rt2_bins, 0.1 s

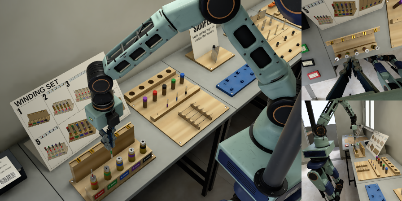R 321 425 211, 0 -1 -100, 17 -99 1, 4. Base. Camera -303 677 1049, 60 -39 -70, -54 -84 1

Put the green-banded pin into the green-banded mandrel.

0 127 133 123 128 128 128 255 128 128 128
